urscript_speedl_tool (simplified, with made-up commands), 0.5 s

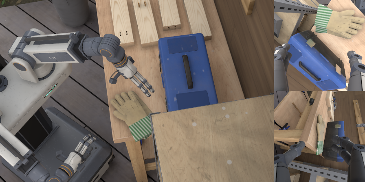R -318 1526 588, 49 32 81, 21 -94 25, 60, tips 0 -42 145, 12 36 147, -12 36 147. L -108 1351 769, 33 94 -11, -66 31 68, 126, tips 0 75 145, 12 -74 147, -12 -74 147. Camera 2496, -7 88 48, 100 8 0

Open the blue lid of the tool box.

right: speedl(in_tool([0.016, -0.005, 0.005, 0.03, 0.06, -0.09]), a=5)
right: rq_move(133)
right: set_thumb([0.000, -0.011, 0.001])
right: set_index([0.000, 0.018, 0.001])
right: set_middle([0.000, 0.018, 0.001])
left: speedl(in_tool([-0.077, 0.106, -0.013, -0.38, -0.09, 0.89]), a=5)
left: rq_move(0)
left: set_thumb([0.000, 0.000, 0.000])
left: set_index([0.000, 0.000, 0.000])
left: set_middle([0.000, 0.000, 0.000])
